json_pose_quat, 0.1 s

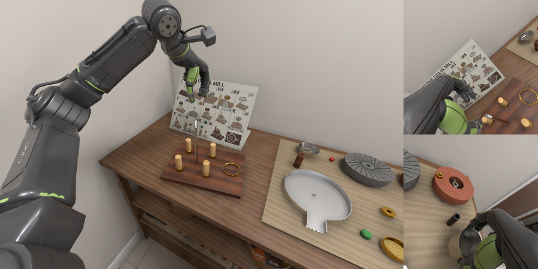R 600 -500 80, 0 0 -100, 83 -56 0, 53, tips 16 12 124, 24 80 125, 6 79 125, -10 42 59, -21 41 54. L 525 278 325, 0 1 -100, -100 9 1, 40, tips 15 -19 124, 24 -74 125, 6 -74 125, -10 -40 66, -21 -39 59. Base. Head 28 36. Camera 101 40 525, 72 38 -58, 47 -89 0
{"right": {"position": [0.600, -0.500, 0.080], "rotation": [0.001, -0.883, -0.469, 0.000], "gripper": 0.053, "thumb": [0.016, 0.012, 0.124], "index": [0.024, 0.080, 0.125], "middle": [0.006, 0.079, 0.125], "ring": [-0.010, 0.042, 0.059], "little": [-0.021, 0.041, 0.054]}, "left": {"position": [0.525, 0.278, 0.325], "rotation": [0.002, -0.674, 0.739, 0.005], "gripper": 0.040, "thumb": [0.015, -0.019, 0.124], "index": [0.024, -0.074, 0.125], "middle": [0.006, -0.074, 0.125], "ring": [-0.010, -0.040, 0.066], "little": [-0.021, -0.039, 0.059]}, "base": [0.000, 0.000, 0.000], "head": [0.484, 0.621]}

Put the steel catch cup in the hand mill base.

{"right": {"position": [0.603, -0.477, 0.125], "rotation": [0.001, -0.875, -0.484, 0.001], "gripper": 0.038, "thumb": [0.016, 0.017, 0.124], "index": [0.024, 0.077, 0.125], "middle": [0.006, 0.077, 0.125], "little": [-0.021, 0.040, 0.053]}, "left": {"rotation": [0.001, -0.674, 0.739, 0.004], "middle": [0.006, -0.075, 0.125]}}
